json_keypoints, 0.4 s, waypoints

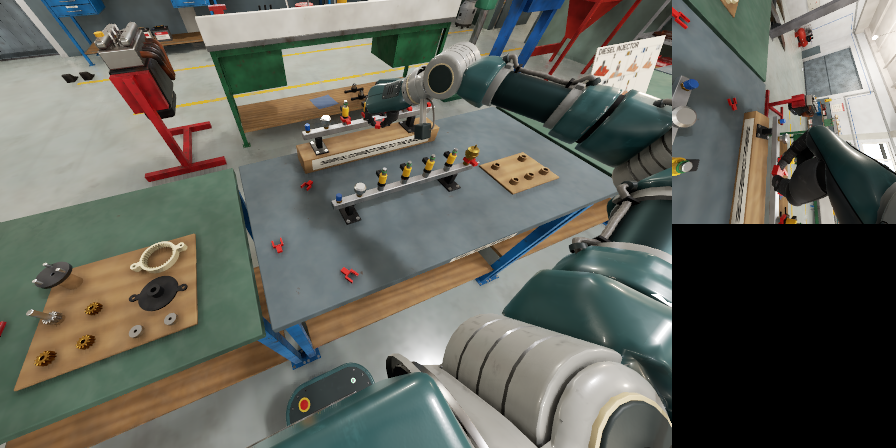R 608 -348 236, 49 -28 -82, 58 81 7, 2, tips 15 34 124, 17 58 125, 7 45 63, -10 43 56, -22 42 51. Base. Camera 121 -33 554, 55 -22 -80, -37 -93 0
{"arm": {"points": [549.2, -314.6, 334.7, 601.8, -357.4, 235.1, 614.9, -339.3, 236.7], "thumb": [15.4, 34.2, 124.0], "index": [16.8, 58.0, 125.4], "middle": [6.7, 45.1, 63.0], "ring": [-9.9, 43.2, 55.8], "little": [-22.1, 41.6, 50.9]}, "base": [0.0, 0.0, 0.000]}

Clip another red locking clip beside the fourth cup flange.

{"arm": {"points": [465.6, -441.2, 326.6, 518.7, -486.5, 228.5, 527.0, -468.4, 226.7], "thumb": [17.0, 46.5, 120.0], "index": [18.0, 45.8, 120.8], "middle": [6.6, 45.1, 62.9], "ring": [-10.0, 43.4, 55.6], "little": [-21.7, 41.6, 50.8]}, "base": [-0.1, -0.1, 0.000]}
